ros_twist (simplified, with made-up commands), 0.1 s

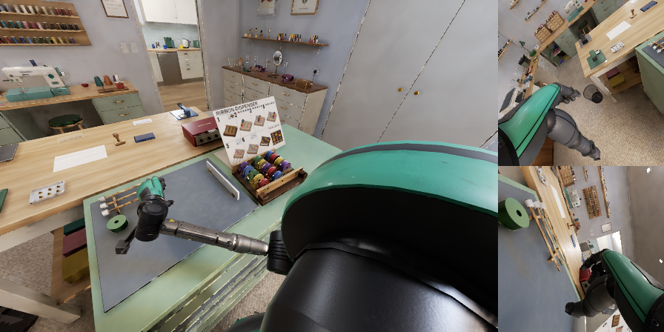R 571 -161 108, 40 -55 -73, 91 14 39, 46, tips 15 5 125, 15 89 125, 7 44 74, -10 41 66, -21 39 59. L 396 451 455, 0 0 -100, -100 0 0, 96, tips 15 12 123, 21 -106 124, 4 -106 125, -13 -107 122, -28 -104 102. Base. Head -48 37. Camera 102 -64 563, 50 -59 -63, -74 -67 4

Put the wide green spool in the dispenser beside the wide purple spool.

right_twist: {linear: {x: 0.101, y: 0.259, z: -0.033}, angular: {x: -0.66, y: 0.41, z: 0.68}}
right_gripper: {position: 0.046}
right_thumb: {thumb_x: 0.000, thumb_y: 0.000, thumb_z: 0.000}
right_index: {index_x: 0.000, index_y: 0.000, index_z: 0.000}
right_middle: {middle_x: 0.000, middle_y: 0.000, middle_z: 0.000}
right_ring: {ring_x: 0.000, ring_y: 0.000, ring_z: 0.000}
right_little: {little_x: 0.000, little_y: 0.000, little_z: 0.000}
left_twist: {linear: {x: 0.000, y: 0.000, z: 0.000}, angular: {x: 0.00, y: 0.00, z: 0.00}}
left_gripper: {position: 0.096}
left_thumb: {thumb_x: 0.000, thumb_y: 0.000, thumb_z: 0.000}
left_index: {index_x: 0.000, index_y: 0.000, index_z: 0.000}
left_middle: {middle_x: 0.000, middle_y: 0.000, middle_z: 0.000}
left_ring: {ring_x: 0.000, ring_y: 0.000, ring_z: 0.000}
left_little: {little_x: 0.000, little_y: 0.000, little_z: 0.000}
cmd_vel: {linear: {x: 0.000, y: 0.000}, angular: {z: 0.00}}
head: {pan: 0.00, tilt: 0.00}
